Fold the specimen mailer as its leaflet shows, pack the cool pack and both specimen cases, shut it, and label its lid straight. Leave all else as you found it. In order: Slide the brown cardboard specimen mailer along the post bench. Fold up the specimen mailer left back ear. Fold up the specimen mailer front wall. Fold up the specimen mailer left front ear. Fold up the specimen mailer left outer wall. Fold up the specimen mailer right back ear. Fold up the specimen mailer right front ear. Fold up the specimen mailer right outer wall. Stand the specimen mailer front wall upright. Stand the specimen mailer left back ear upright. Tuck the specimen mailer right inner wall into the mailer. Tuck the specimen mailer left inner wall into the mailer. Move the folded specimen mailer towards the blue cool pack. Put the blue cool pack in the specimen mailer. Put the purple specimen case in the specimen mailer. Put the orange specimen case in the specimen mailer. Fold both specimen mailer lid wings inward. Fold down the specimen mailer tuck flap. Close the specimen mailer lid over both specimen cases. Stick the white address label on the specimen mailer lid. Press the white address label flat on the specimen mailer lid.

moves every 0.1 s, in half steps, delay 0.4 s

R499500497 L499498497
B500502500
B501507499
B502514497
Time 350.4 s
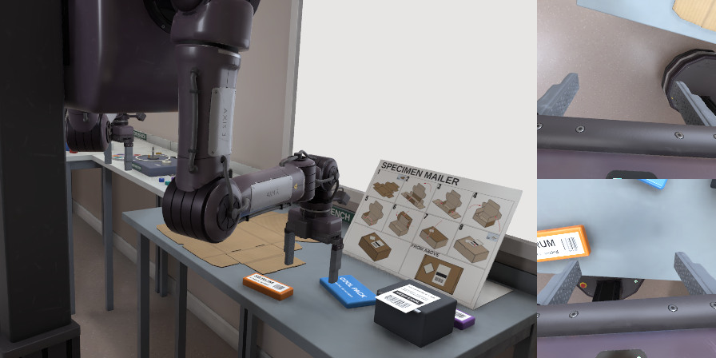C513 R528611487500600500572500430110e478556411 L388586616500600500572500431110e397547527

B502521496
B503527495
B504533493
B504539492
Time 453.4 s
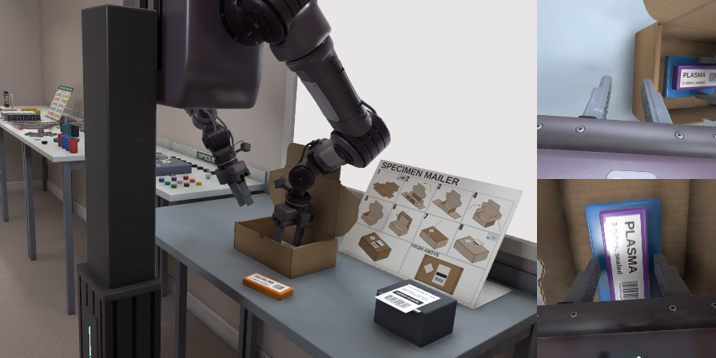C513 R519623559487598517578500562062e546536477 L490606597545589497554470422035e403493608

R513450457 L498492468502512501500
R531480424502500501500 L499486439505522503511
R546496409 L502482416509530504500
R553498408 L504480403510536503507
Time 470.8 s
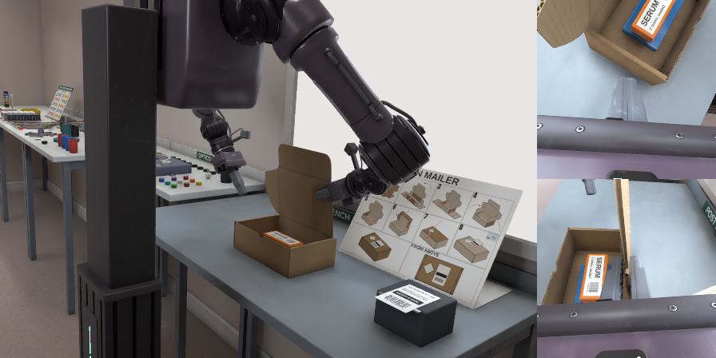C513 R540586559449542575578486561008e552535438 L488596599550580467459488410000e399488607

L550488512487490494500
L533492492495494497500
L513494491
L503498495
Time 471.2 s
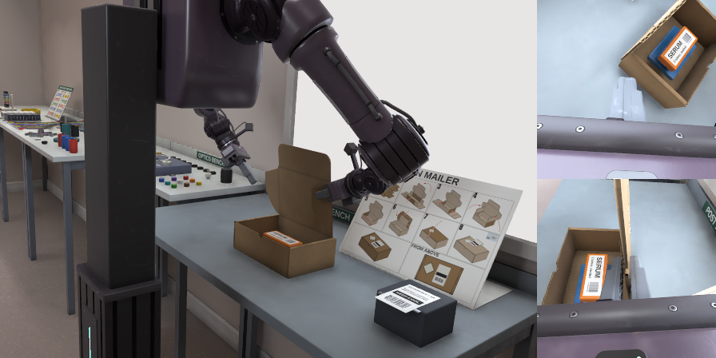C513 R540586559449542575578487561008e552535438 L499591615562569463474474407000e406491610

hold
hold
L499498497
hold
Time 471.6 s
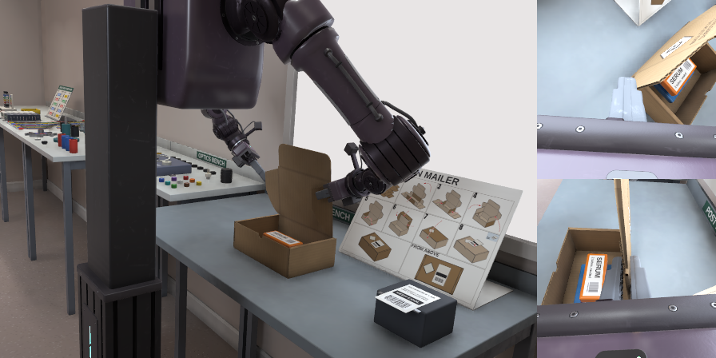C513 R540586559449542575578486561008e552535438 L505590615565566462476470407000e408492610

hold
L500498496
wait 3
L510498480500502500500
L519500462
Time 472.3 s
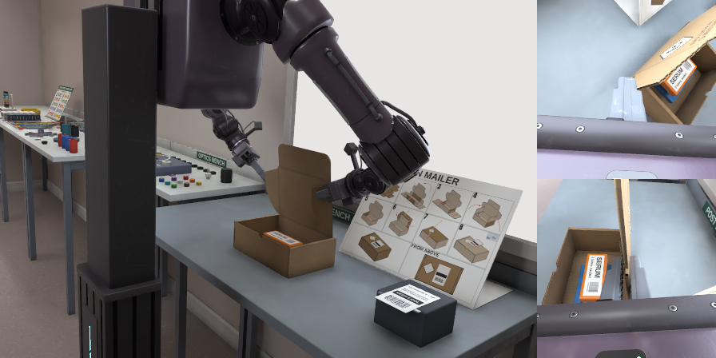C513 R539586559449542575578486561008e552535438 L505590615565566462476471407000e408492610

L508502453500502500500
L488502452500502500500
L478502451
L480502445
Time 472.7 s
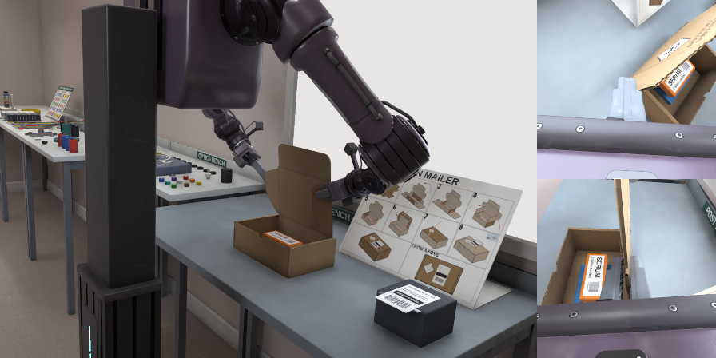C513 R539586559449542575578486561008e552535438 L507590611565566462476471408000e409493610

L491504442
L503502441
L512500445
R498500499501500498500 L516500454
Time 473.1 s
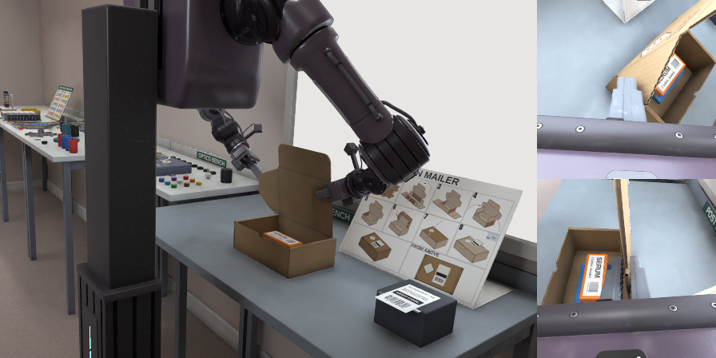C513 R539586559448542575578486561008e552535438 L504591603564566462475471408000e406492609

R494502495505500494500 L507502468
R487504491509502487500 L495506479
R480506486514502480500 L485512481
R478508482519502476500 L482516482
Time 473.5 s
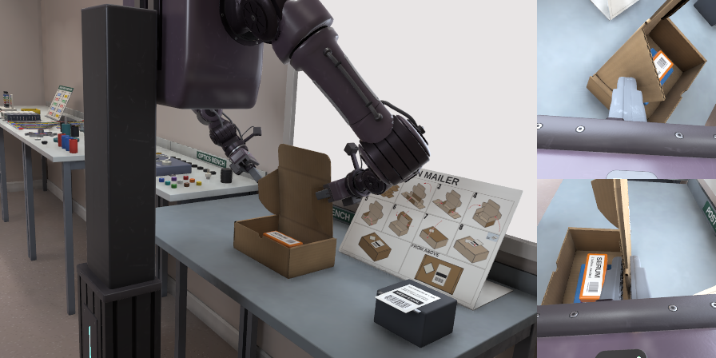C513 R539586559448542575578486562008e552535438 L505592592564566462475471408000e405492609

R476510481521502472500 L481518484
R476512481521500472500 L483520485
R476514481521500472500 L485520486
R476516481521500472500 L487522487
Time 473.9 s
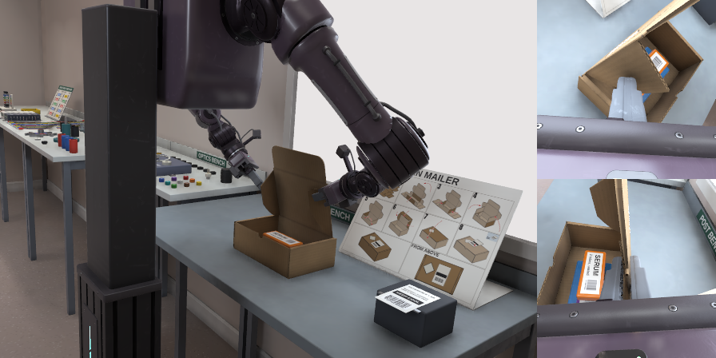C513 R536587556454541579575469559008e549536431 L503594588564566461475471408000e404494608

R477518484521500475500 L488522487
R477520484521500475500 L490522488
R479522485521500472500 L492524489
R480522486520500474500 L491522496e516510504
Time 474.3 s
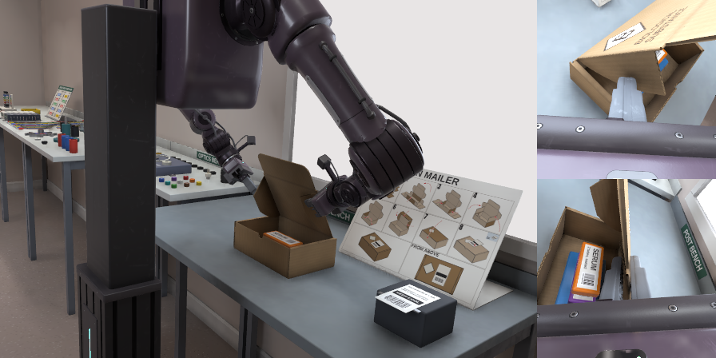C513 R532590553462537584567448553008e545536425 L500598585564566461475470408000e404494608

R487514489512500486500 L480508513
R494504495504498496500 L471486530501500498500
L467458530505500494500
L469434518510498489500
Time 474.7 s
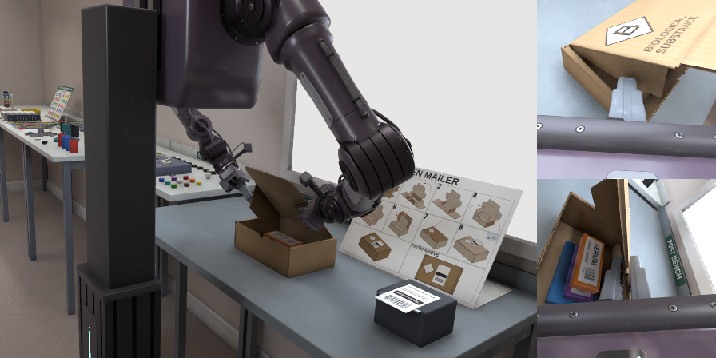C513 R527594549469531590555428543008e540537420 L498604584564566461475470408000e405497608

R496500498500500500500 L472418502513496487500
L479408489515496483500
L484406483513498482500
L487412482513498482500
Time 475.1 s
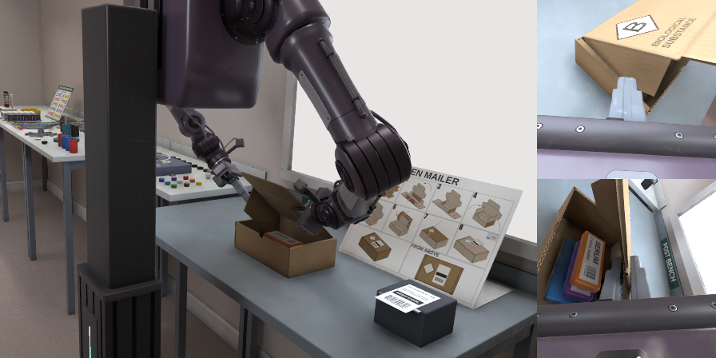C513 R527595549470529591551425541008e539537419 L492599589566565463474474407000e401493607

L490426484513498484500
L490442488510498489500
L495468493505498494500e478486478
hold
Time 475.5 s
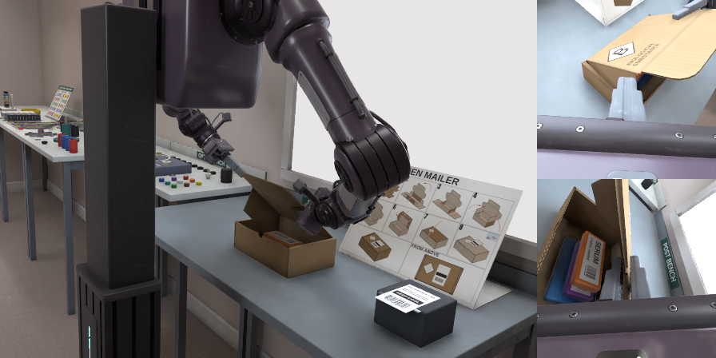C513 R526595549470529591551425541008e539538419 L487579587575560472474487404000e387481599

L501498498
hold
L504498493
L518502469
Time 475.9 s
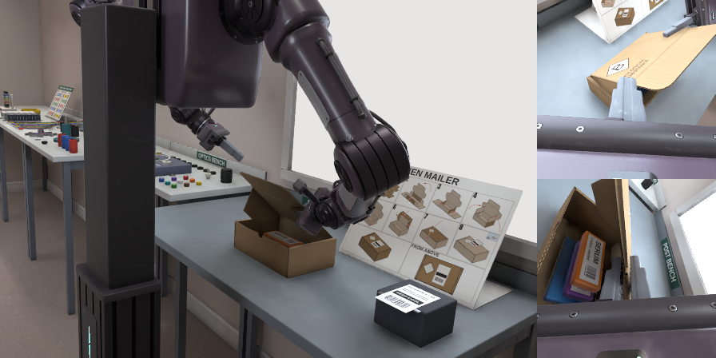C513 R526595549470529591551425541008e539537419 L486569586579556477475495403000e379474591

L538504443
L553506426500502500500
L561506414
L561506410
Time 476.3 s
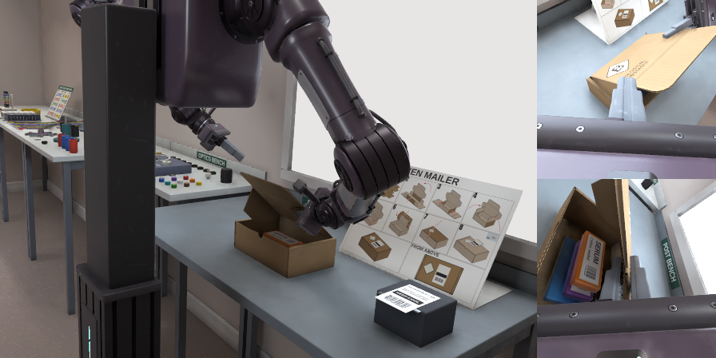C513 R526595549470529591551425541008e539537419 L488569583579556476475495403000e380475592

L561508410
L560506412
L557508412
L539516419
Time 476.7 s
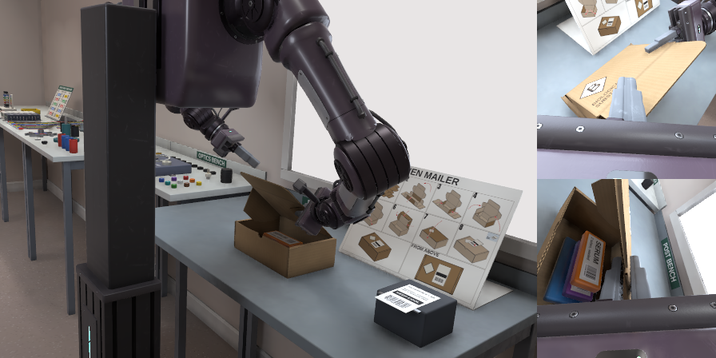C513 R526595549470529591551425541008e539537419 L499571568579556475474495404000e387481599

L515524429500502500500
L488532447e535540502
L471540465
R501498498 L470548476
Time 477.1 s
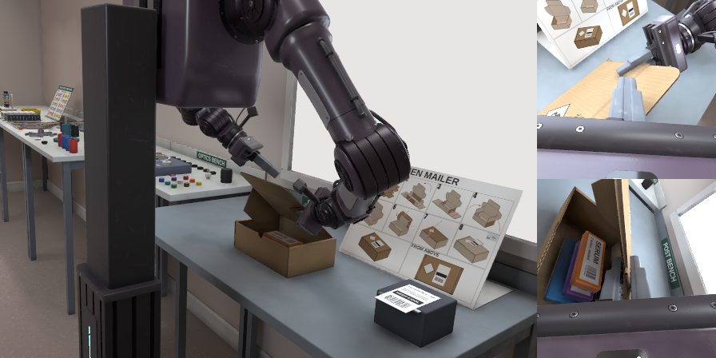C513 R526595549470529591551425541008e539537419 L512573549579556475474495404000e403495607

L475558483
L487564494
L504564504
L519560516
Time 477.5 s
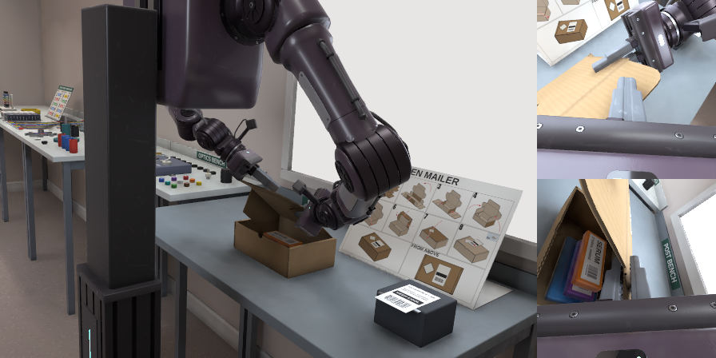C513 R526596548469530590550424542008e539538419 L509582539579555475473495404000e412507607

L529552523
L531542527e533512501
L531528527e530506504
L518516518e517502502
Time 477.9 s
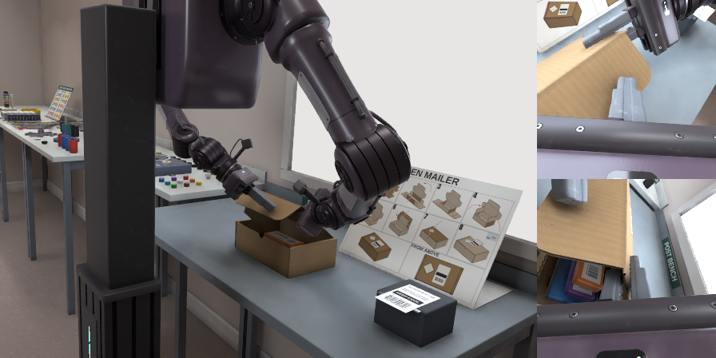C513 R526596548470530590551425542008e539538419 L510594539580555475473495404000e416513606

L506506510
hold
hold
R490502493506498496500 L501508503
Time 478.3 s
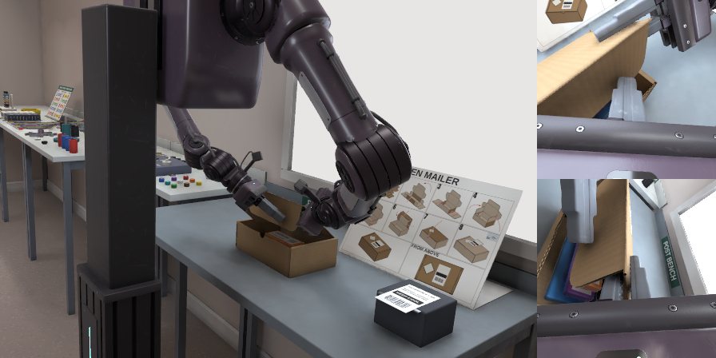C513 R527596549470530591551425542008e539538419 L516600543579555474473494404000e421515606

R487510491510498489500 L501514503
R483516489515498483500 L498518499
R479522487518498478500 L495520497
R478528487520498474500 L493518496
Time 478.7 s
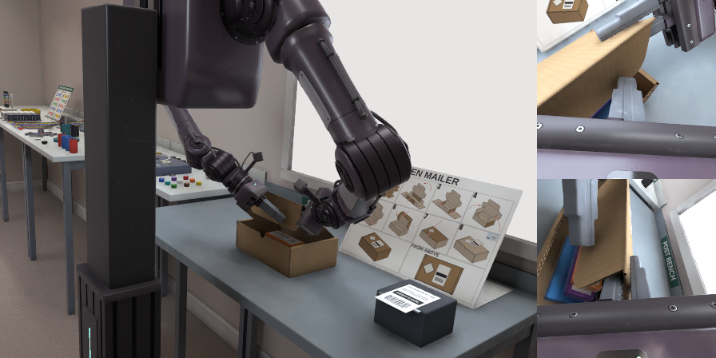C513 R527596549471530591551424541008e539538419 L516601544579556474473494404000e421515606

R480532486520498474500 L493514496
R484532487516498477500 L496508496501500498500
R486530488512498481500 L495506497
R489522490505498489500 L498502499
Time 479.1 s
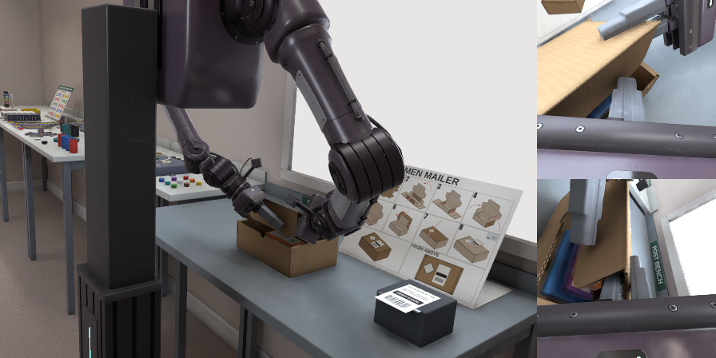C513 R525599547475522594536412530008e536539419 L514606542578557475473494404000e422518604

hold
R493510492501500498500
R493508492
hold
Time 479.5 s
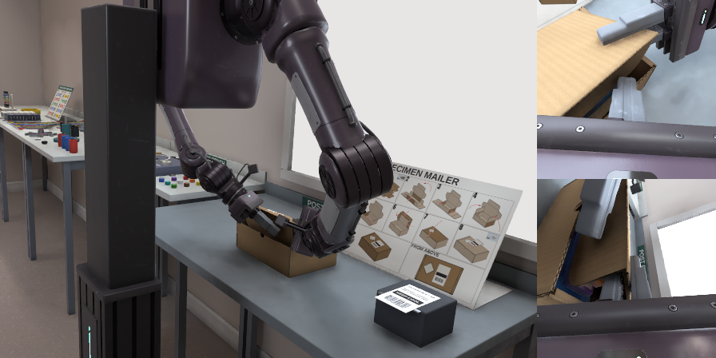C513 R523604546477515596525405521008e533542421 L512609541578557474473494404000e422520603

R493508492498498499500 L504492504
L503488504
L494464504502498505500
L486440506504496518500
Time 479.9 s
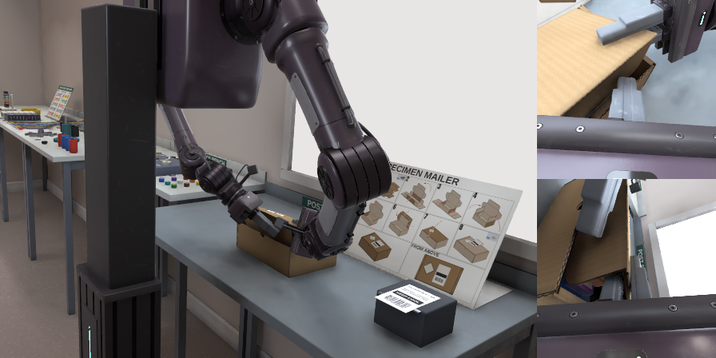C513 R523604546478515596524405520008e533542421 L512609541578557474473494404000e422520603

L484434519507494526500
L486442533508492533500
L492464547509492536500e502446523
R497502496 L499488560508494533500e517458520
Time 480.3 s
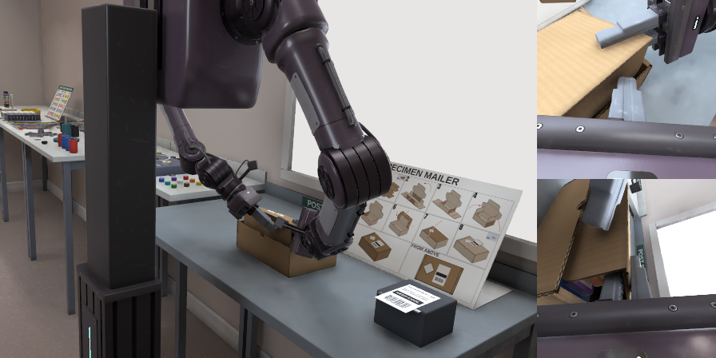C513 R523604547478515596524405521008e533542421 L511605541575561475473494404000e421518604

L503512562505496525500
R497502496500500500520 L503526553503498517500
L499518529503500508500
L498504508
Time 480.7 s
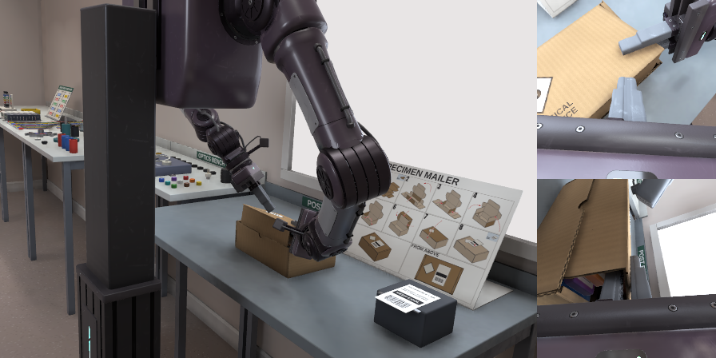C513 R522605546477516596524405521008e533542421 L508595549560578483480494402000e418506609

hold
hold
hold
R501498498 L498500499
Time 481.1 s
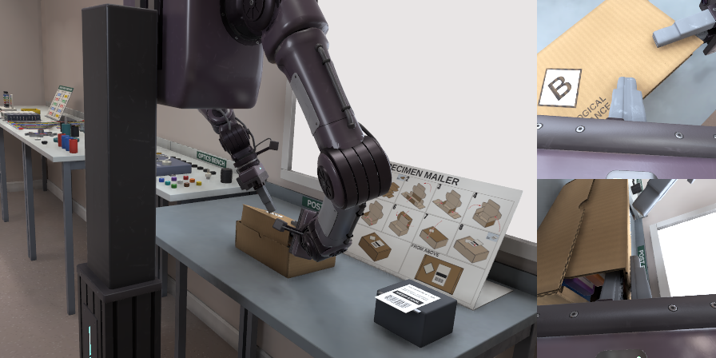C513 R522605546477515596524405521008e533542420 L509599558551585486482494402000e420503611

R504498484 L496504498
R505500467 L495508497
R508498453
R510494445
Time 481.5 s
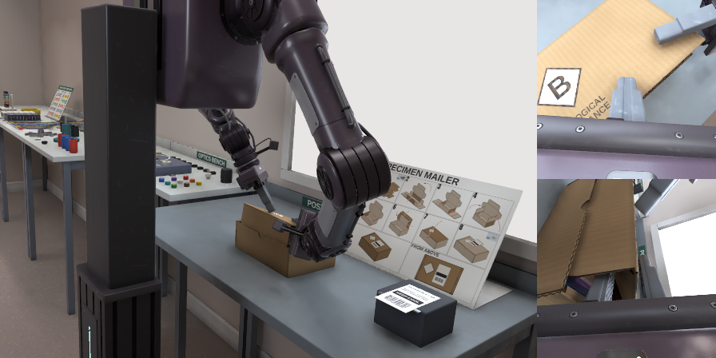C513 R522605546477516596524405521028e533542420 L509599558551585486482495402000e421503611

R513490439
R513490437
R512490441
R510490449
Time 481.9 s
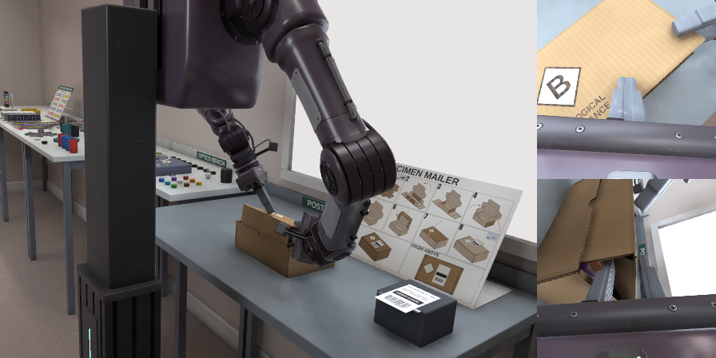C513 R524605538477516596524405521028e533539416 L509600558552584486482494402000e420503611

R506492470
hold
hold
hold
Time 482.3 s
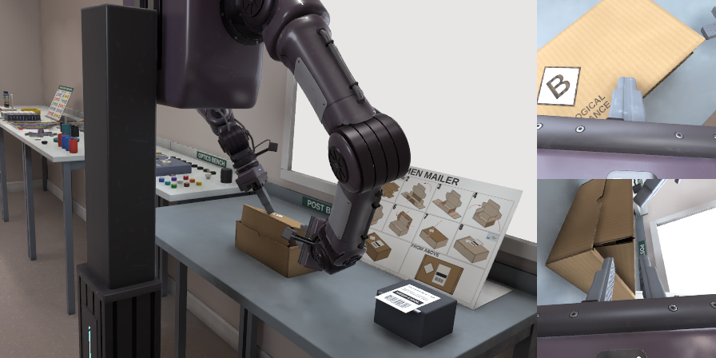C513 R527603524477516596524405521028e535531406 L508600558551585486482495402000e420503611

hold
R498500499
R500502500
hold
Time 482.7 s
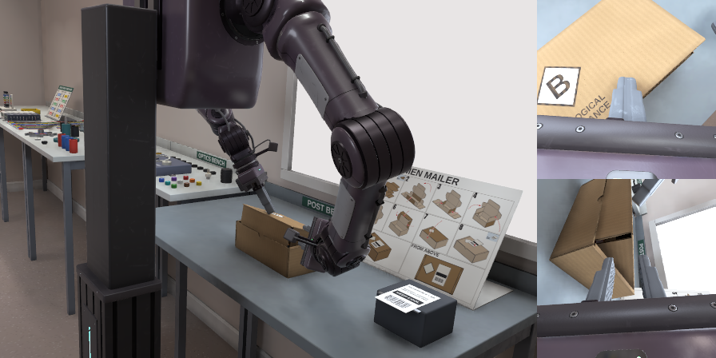C513 R527603523477516596524405521028e535530405 L508600558551585486482495402000e420503611

hold
hold
L495518493
L490536488
L488544487
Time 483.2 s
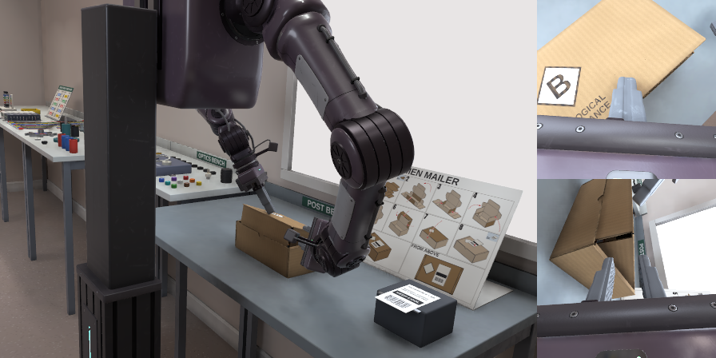C513 R527603523477516596524405521028e535531406 L508600558551585486482495402000e420503611

L490540488
L493532492
L496524496
L498520499
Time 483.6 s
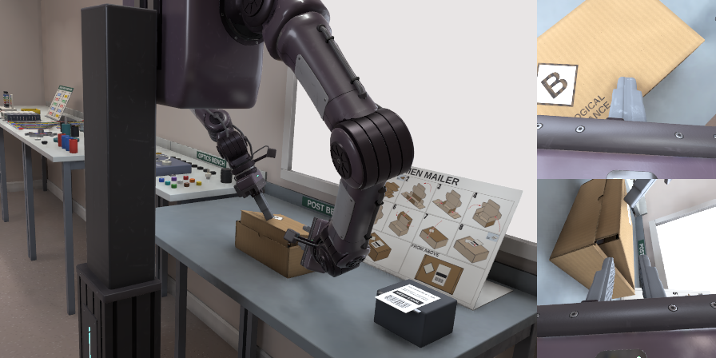C513 R527603523477516596524405521028e535531406 L507606556551585486482495402000e422507610

L498518499e514506498
L498512499
hold
hold
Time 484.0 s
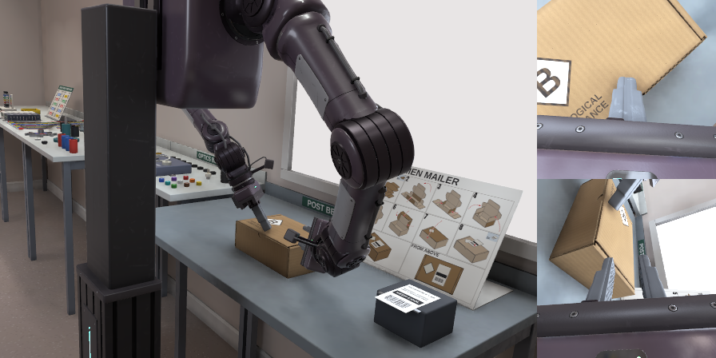C513 R527603523477516596524405521028e535531406 L506612555552585486482495402000e423510609

hold
L496476498
L496450498
L503454499
L498482499
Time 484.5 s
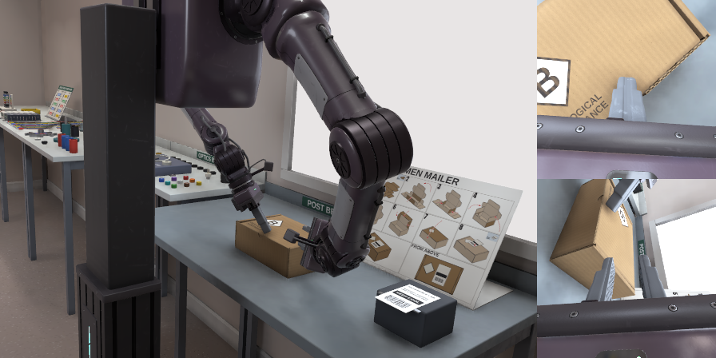C513 R527603523477516596524405521028e535531406 L507613555552584486482495402000e424510609

hold
hold
hold
hold
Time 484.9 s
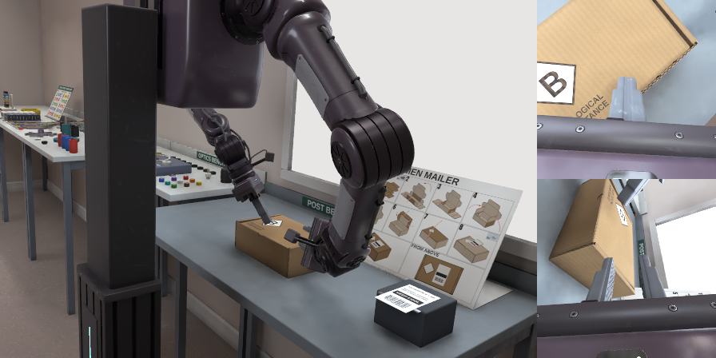C513 R528603523477516596524405521028e535531406 L506606555551585486482495402000e421507610

hold
L499500502
hold
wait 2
B496499500
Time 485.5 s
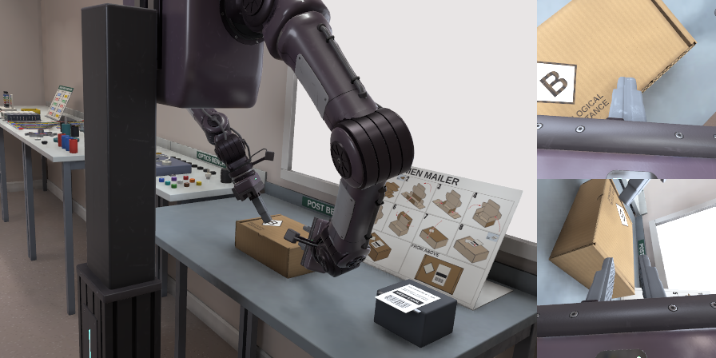C513 R528603523477516596524405521028e535530406 L506605555551585486482494402000e421507610

B484495499
L496498496500500500500 B469489498
B458485498
B456485498
B462487498
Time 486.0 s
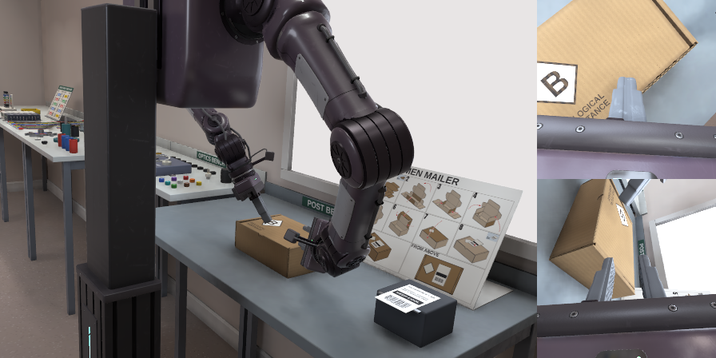C513 R527603523477516596524405521028e535530405 L506606556551585486482494402000e421506609

B475491499
hold
hold
L509504513
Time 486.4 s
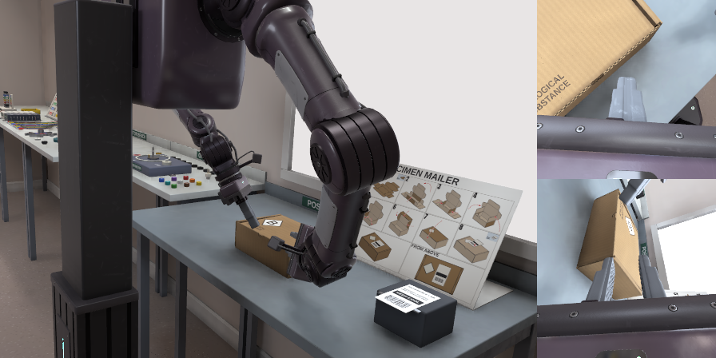C513 R517603507478515596524405521028e525530390 L496605540551585485481495402000e412506595

hold
hold
hold
hold
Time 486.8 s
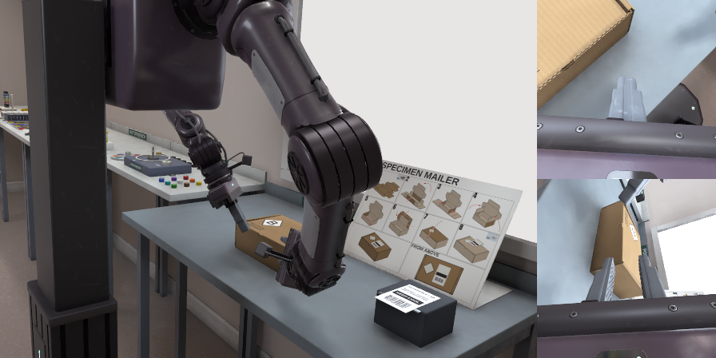C513 R514603501478515596524405521028e521531385 L493605534551585486481495402000e409507590

hold
hold
hold
R517500479497506496500 L512494517497502501500
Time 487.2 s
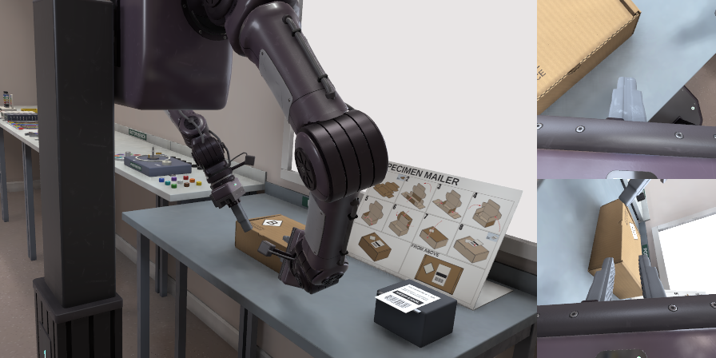C513 R514603502478516596524405521028e521530385 L493605535551585485481494402000e409506590

R536502455495510493500 L524490537492502503500
R552504437494514490500 L538488555489502504500
R567504429492520489500 L547490566487504504500
R573506425492520489500 L550494574486504506500
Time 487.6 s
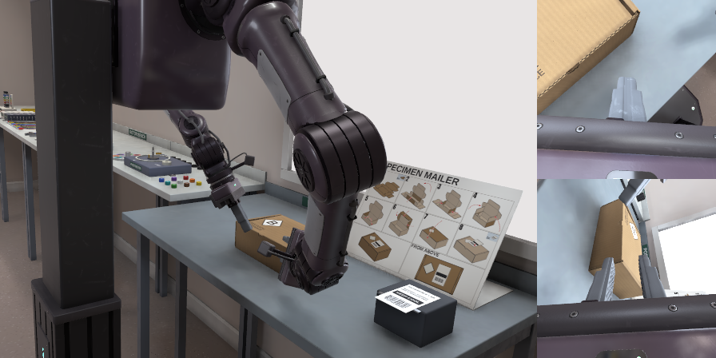C513 R515603502478516596524405521028e521531385 L494606535551585485481494402000e409507590

R573506425492520489500 L551496577486504506500e541490507
R572506424493520487500 L550494574486504506500e548490506
R570506423491520487500 L550494574486504506500
R570506423490520488500 L547500571486504506500
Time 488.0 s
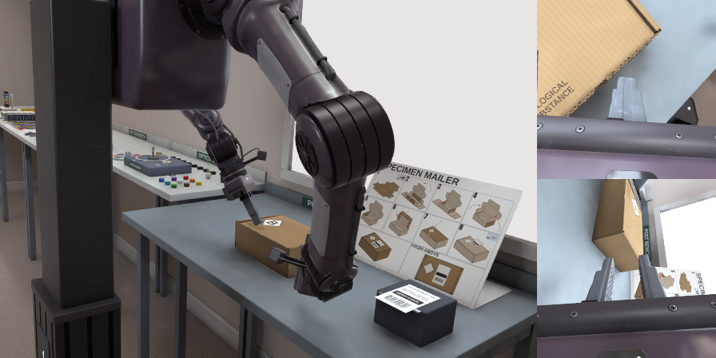C513 R528604488492523597520405524028e521521377 L503603549548584476479485403000e413503592

R570506423492520489500 L545504567487504504500
R573508427492520489500 L536508554489504504500
R570508432492518489500 L528506538493502501500
R557506448494514490500 L513504518497500501500
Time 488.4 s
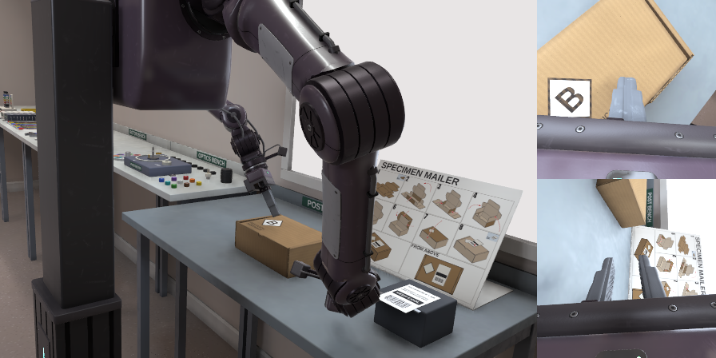C513 R542605473507528596515405527028e521516373 L513603564543584467477474406000e421502593

R540504464496512494500 L500500504
R519502480 L496498500
R505500494499502497500
R499498502
